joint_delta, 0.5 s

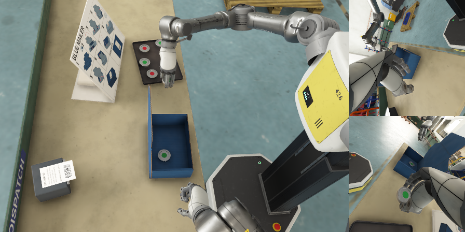R joints 21 56 -18 104 90 -80 -54, 550 -344 112, 0 -1 -100, 11 99 -1, 47, tips 13 20 134, 26 82 135, 7 83 135, -11 46 60. L joints 28 62 -35 121 90 -57 -74, 553 217 150, 44 -17 -88, 36 93 0, 36, tips 14 -25 134, 25 -77 136, 7 -77 135, -10 -43 72. Torso joints 800. Base. Camera 725 492 1141, -15 -52 -84, -99 10 11

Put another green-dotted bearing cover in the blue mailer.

R580418408568457475567485t500522496i499490498m499488497r500500500 L499500500501500500500501t500500500i500501500m500501500r500500500 B500500500
